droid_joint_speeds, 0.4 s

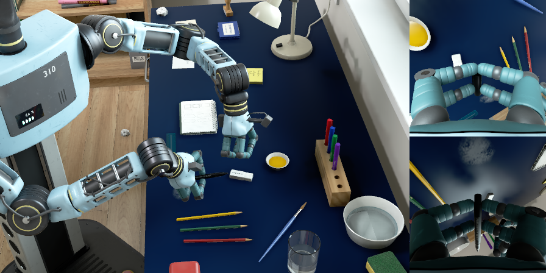R joints 39 -10 -50 81 45 -81 -67, 420 207 84, 0 60 -80, -59 64 49, 7, tips 19 -11 109, 19 12 109, -19 12 109, -19 -12 109. L joints 17 63 -15 115 -112 86 -42, 468 321 98, 27 -16 -95, 29 -93 24, 0, tips 19 6 108, 19 -7 108, -19 -11 108, -19 11 108. Torso joints 615. Camera 1162 -536 1150, -52 54 -66, 74 67 -4

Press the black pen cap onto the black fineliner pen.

[0.00, -0.01, 0.00, 0.00, -0.02, 0.00, 0.05, 1.00, 0.000, 0.003, -0.003, 0.000, 0.000, 0.000, 0.000, 0.000, 0.000, 0.000, 0.000, 0.000, 0.42, -0.37, -0.16, -0.28, -0.18, -0.17, 0.05, 1.00, 0.000, 0.000, 0.000, 0.000, 0.000, 0.000, 0.000, 0.000, 0.000, 0.000, 0.000, 0.000, 0.000]
